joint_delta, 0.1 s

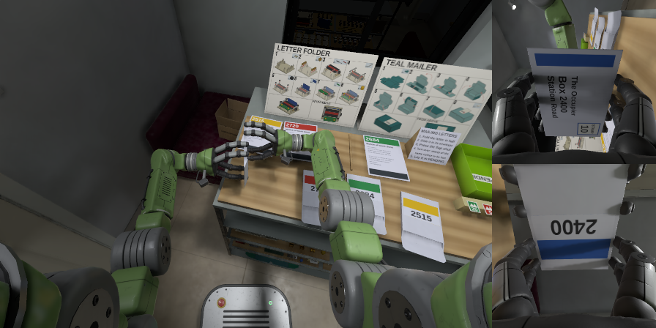R joints 7 16 48 15 129 -119 -62, 583 -6 158, 1 100 0, 0 0 100, 115, tips 19 -65 147, 18 66 147, -18 66 147, -18 -65 147. L joints 8 -12 70 23 130 -121 -58, 501 6 159, 0 -100 0, 1 0 -100, 116, tips 18 66 148, 18 -65 148, -18 -65 148, -18 66 148. Torso joints 728. Base. Head 0 55. Camera 106 0 713, 57 0 -82, 0 -100 0

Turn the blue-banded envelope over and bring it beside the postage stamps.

R501501499500501499500486t500499500i500500501m500500501r500500501 L500500500500501500500484t500489502i500521503m500520503r500479503 B500500500
